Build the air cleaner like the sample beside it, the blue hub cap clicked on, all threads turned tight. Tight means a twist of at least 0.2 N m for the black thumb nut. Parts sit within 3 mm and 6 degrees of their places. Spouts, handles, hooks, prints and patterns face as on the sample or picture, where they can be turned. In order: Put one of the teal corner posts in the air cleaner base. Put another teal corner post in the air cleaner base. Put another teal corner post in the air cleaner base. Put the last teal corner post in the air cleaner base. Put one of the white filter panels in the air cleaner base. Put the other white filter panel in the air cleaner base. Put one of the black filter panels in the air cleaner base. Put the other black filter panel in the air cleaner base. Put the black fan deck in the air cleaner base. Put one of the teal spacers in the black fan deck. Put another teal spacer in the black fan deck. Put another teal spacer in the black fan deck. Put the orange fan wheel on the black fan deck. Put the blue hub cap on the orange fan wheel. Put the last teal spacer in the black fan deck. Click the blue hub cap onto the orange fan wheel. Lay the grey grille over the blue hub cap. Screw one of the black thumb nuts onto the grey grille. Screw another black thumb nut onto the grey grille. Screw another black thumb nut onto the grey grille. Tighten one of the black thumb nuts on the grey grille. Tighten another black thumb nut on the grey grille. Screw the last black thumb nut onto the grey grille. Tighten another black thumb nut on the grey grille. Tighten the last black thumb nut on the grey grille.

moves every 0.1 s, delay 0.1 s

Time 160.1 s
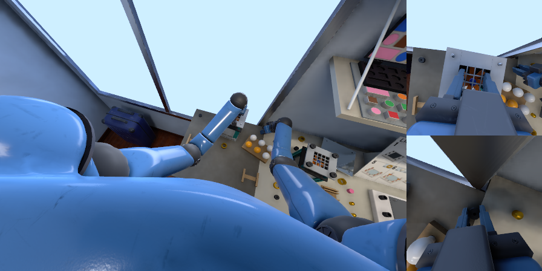C563 R606714369494596529598500522026e578631284 L547666378516590541593500463045e484635298

R500487501 L498485501499500500496
R499480500 L490481507499501501500
R497476499 L479481513498501501500
R489472495499501500500 L466485514498502501500
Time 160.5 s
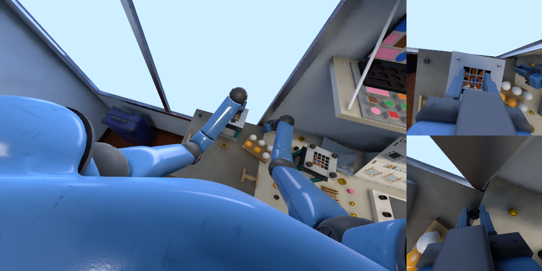C563 R606706369494596529598500522026e576633281 L542659381516591539592500462044e483634301

R478469489 L456490512498502501500
R472464485499501500500 L452499512498502501500
R470460484498501500500 L454506515498502501500
R469458486 L458515517498502501500
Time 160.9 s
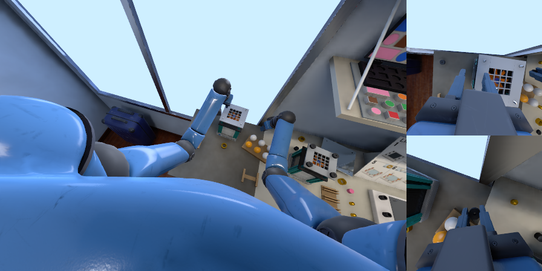C563 R595690363495596527598500520026e570639272 L523658386516592536591500458041e475636303

R470459490499501500500 L462522519497502502500
R469459496499501500500 L467529520497502502500
R467460502 L471533521498502501500
R465461510 L474537519498502501500
